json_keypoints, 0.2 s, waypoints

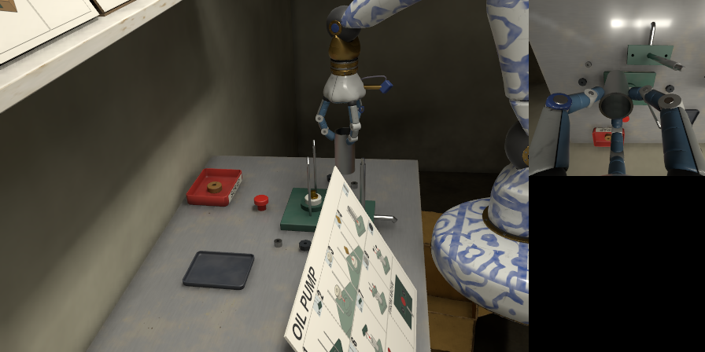R 453 -82 189, 1 0 -100, 32 95 0, 40, tips 0 -29 146, 23 14 145, -24 14 145. Base. Camera 116 1060 721, 38 -80 -47, -92 -40 -8
{"arm": {"points": [452.7, -81.7, 308.6, 443.8, -110.5, 188.6, 463.0, -53.4, 188.6], "thumb": [0.0, -29.0, 145.6], "index": [23.5, 13.7, 145.4], "middle": [-24.2, 14.3, 145.4]}, "base": [0.0, 0.0, 0.000]}

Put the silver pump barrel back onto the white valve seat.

{"arm": {"points": [493.1, -47.8, 308.3, 486.6, -68.5, 188.1, 501.1, -25.5, 188.5], "thumb": [0.0, -10.0, 138.2], "index": [0.8, 0.2, 133.1], "middle": [-1.8, 0.7, 133.8]}, "base": [-0.1, 0.1, 0.000]}
